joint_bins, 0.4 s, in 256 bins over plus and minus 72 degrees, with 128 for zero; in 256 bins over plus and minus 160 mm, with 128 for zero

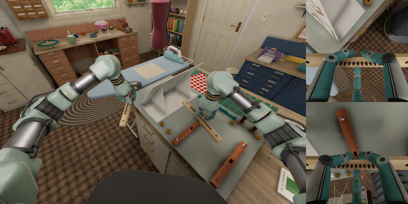R joints 62 33 -56 91 118 -137 -79, 539 -210 1026, 0 0 -100, -100 2 0, 29, tips 0 -19 145, 13 4 145, -30 16 146. L joints 67 37 -55 96 112 -116 117, 564 183 1084, 16 -22 -96, -88 -48 -4, 30, tips 0 20 145, 14 -5 145, -30 -16 147. Torso joints 503. Base. Head 7 44. Camera 109 9 1541, 71 8 -70, 11 -99 0

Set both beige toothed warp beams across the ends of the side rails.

119 141 143 123 125 127 90 26 128 128 128 128 128 128 128 128 128 130 128 137 145 135 130 119 27 128 128 128 128 128 128 128 128 128 128 128 128 128 128 128
